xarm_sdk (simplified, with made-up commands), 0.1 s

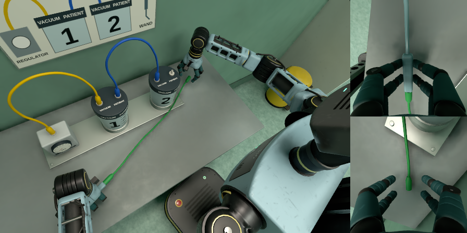R 566 -221 63, -1 4 -100, 95 32 0, 51, tips 18 -33 131, 19 34 131, -19 34 131, -19 -34 131. L 386 428 56, 0 1 -100, 99 15 0, 12, tips 18 12 129, 19 -16 130, -19 -15 130, -19 13 130. Base. Camera 199 343 831, 27 -40 -88, -67 -73 13
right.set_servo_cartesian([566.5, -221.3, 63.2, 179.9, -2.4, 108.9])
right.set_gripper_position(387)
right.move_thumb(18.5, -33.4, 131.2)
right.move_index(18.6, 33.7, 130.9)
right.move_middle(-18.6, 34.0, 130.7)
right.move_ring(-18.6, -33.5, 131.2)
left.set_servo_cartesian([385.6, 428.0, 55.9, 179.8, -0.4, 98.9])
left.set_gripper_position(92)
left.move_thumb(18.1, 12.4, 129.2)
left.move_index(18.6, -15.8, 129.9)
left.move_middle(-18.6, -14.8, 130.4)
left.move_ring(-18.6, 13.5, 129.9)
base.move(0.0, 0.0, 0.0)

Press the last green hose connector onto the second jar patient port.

right.set_servo_cartesian([567.3, -221.5, 41.7, 179.7, -2.8, 110.0])
right.set_gripper_position(315)
right.move_thumb(18.5, -28.4, 131.2)
right.move_index(18.6, 29.4, 130.9)
right.move_middle(-18.6, 29.8, 130.7)
right.move_ring(-18.6, -29.3, 131.2)
left.set_servo_cartesian([385.7, 427.8, 56.1, 179.8, -0.3, 98.9])
left.set_gripper_position(0)
left.move_thumb(18.2, -26.1, 97.8)
left.move_index(18.6, 35.5, 75.8)
left.move_middle(-18.6, 36.3, 74.3)
left.move_ring(-18.6, -36.6, 74.5)
